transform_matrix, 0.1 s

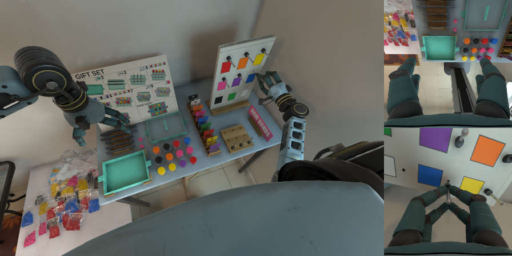R 532 -508 234, 100 0 0, 0 26 97, 0, tips 19 -8 131, 19 8 131, -19 7 130, -19 -4 130. L 414 155 312, 0 0 -100, 0 -100 0, 112, tips 19 66 131, 19 -66 131, -19 -66 131, -19 66 131. Base. Camera 116 -22 722, 47 -16 -87, -32 -95 0
right matrix: -0.002 0.004 1.000 0.532 0.966 0.260 0.001 -0.508 -0.260 0.966 -0.005 0.234; gripper: 0.000; thumb: 0.019 -0.008 0.131; index: 0.019 0.008 0.131; middle: -0.019 0.007 0.130; ring: -0.019 -0.004 0.130
left matrix: 1.000 0.000 -0.002 0.414 0.000 -1.000 0.000 0.155 -0.002 0.000 -1.000 0.312; gripper: 0.112; thumb: 0.019 0.066 0.131; index: 0.019 -0.066 0.131; middle: -0.019 -0.066 0.131; ring: -0.019 0.066 0.131
base: 0.000 0.000 0.000

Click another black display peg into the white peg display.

right matrix: -0.002 0.005 1.000 0.533 0.966 0.260 0.000 -0.507 -0.260 0.966 -0.005 0.234; thumb: 0.019 0.001 0.127; index: 0.019 -0.008 0.124; middle: -0.019 -0.006 0.124; ring: -0.019 0.009 0.123
left matrix: 1.000 0.001 -0.003 0.414 0.001 -1.000 0.000 0.155 -0.003 0.000 -1.000 0.312
